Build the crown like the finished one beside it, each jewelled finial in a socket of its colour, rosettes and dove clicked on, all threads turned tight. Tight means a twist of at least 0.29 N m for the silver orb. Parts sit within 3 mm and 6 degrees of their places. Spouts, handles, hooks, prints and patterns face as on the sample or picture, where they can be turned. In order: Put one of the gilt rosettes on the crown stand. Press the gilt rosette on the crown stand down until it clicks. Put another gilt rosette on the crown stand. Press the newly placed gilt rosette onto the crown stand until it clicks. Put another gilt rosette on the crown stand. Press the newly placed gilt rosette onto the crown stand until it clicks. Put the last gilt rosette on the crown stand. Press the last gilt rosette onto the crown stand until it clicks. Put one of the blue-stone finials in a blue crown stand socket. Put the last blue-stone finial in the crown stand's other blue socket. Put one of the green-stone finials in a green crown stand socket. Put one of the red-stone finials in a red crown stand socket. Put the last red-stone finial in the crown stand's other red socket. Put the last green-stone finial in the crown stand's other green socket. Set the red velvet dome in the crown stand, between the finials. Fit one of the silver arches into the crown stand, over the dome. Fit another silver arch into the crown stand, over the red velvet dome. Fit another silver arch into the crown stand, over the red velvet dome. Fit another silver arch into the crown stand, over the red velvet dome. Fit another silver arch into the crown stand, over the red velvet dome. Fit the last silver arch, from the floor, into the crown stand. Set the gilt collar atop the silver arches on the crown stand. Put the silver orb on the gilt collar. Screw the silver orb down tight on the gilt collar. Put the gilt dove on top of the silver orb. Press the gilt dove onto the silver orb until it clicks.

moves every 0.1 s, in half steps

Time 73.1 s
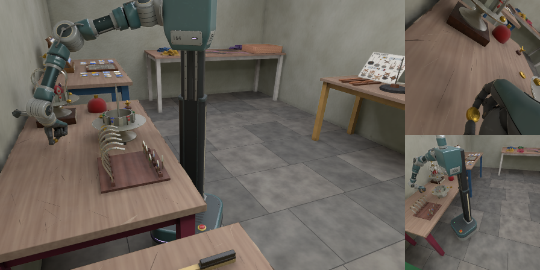C524 R342639523500600497492503600010t518530606i518564608m506545563r490543556l478542551e365526547

R600454486502514500500
R606452489502516500500
R609450495500518500500
R609450501500518500500e493478509
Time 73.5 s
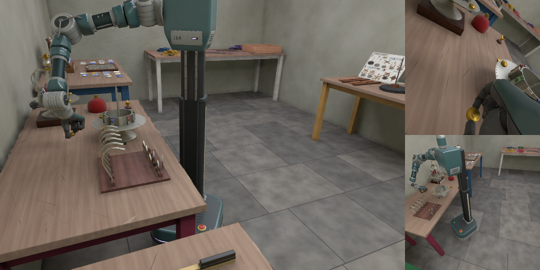C524 R362630521499600498501502600010t518530606i518564608m506545563r490543556l478542551e362519550

R608450509500518500500e493476509
R608452519502520498500
R607454529502520498500
R604458539500520498500
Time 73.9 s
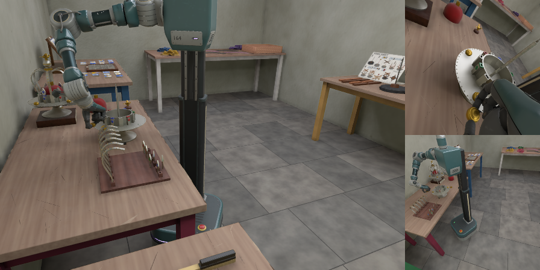C524 R388618524499600499517501599010t518530606i518564608m506545563r490543556l478542551e361515553

R603466551500520498500
R599474561502520500500
R594486568502518500500
R588500569500516498500
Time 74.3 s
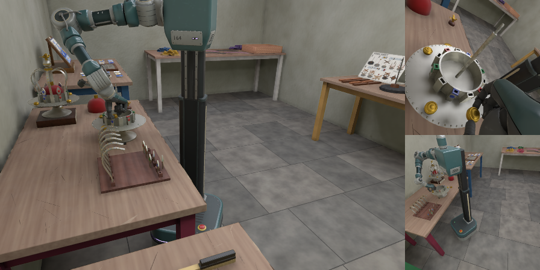C524 R409612537499600500531501595010t518530606i518564608m506545563r490543556l478542551e360516557

R578518568500514498500
R567532563500510500500e505522489
R552540549500506500500
R538540535
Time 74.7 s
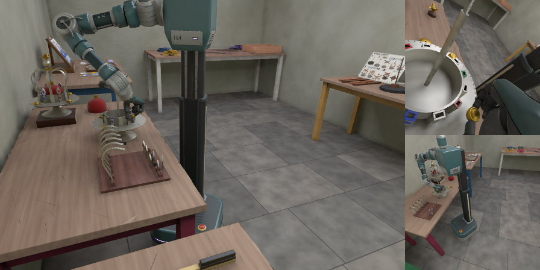C524 R423619550499600500538501592010t518530606i518564608m506545563r490543556l478542551e361521555

R523534523500502498500
R512522516t499505498i501493496
R505510509
hold
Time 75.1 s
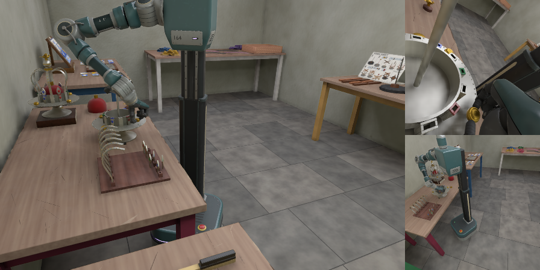C524 R426624554500600500539500592010t517530606i518564607m506545563r490543556l478542551e363525553

R502500500
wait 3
R502500500
hold
R502500500
hold
hold
R502502502
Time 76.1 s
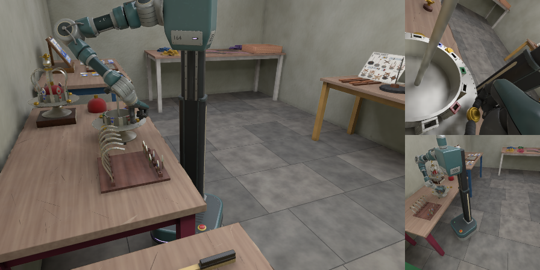C524 R426624553500600500539500592010t517530606i518564607m506545563r490543556l478542551e363525553

R504506502
R503508504
R505506505
R505506505
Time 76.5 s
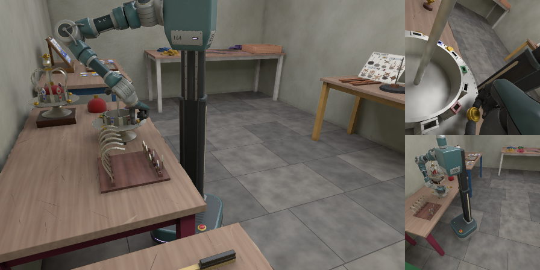C524 R427626554500600500539500592010t517530606i518564607m506545563r490543556l478542551e363526553

R504506502
R502506500
R502504500
R502504500
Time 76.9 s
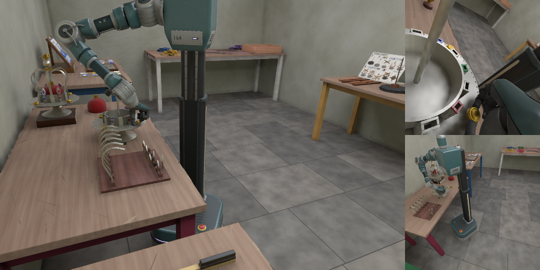C524 R427627554500600500539500592010t517530606i518564607m506545563r490543556l478542551e363527552

R502504502
R502506502
R502506500
R502504500
